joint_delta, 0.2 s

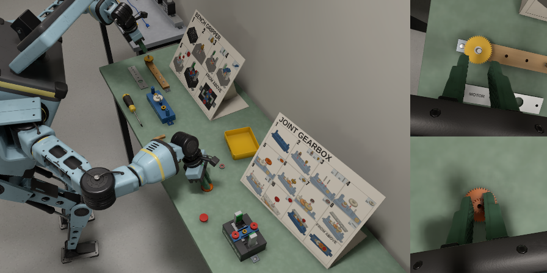R joints 114 61 -87 89 -113 75 60, 610 -454 24, 31 -19 -93, -49 -87 2, 14. L joints 119 61 -82 114 -106 88 63, 538 319 104, 34 6 -94, 19 -98 0, 25. Torso joints 352. Base. Camera 358 -1254 1184, 20 65 -74, 96 -29 0

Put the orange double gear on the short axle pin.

R523511514531510539507486 L500500500500500500500500 B500500500
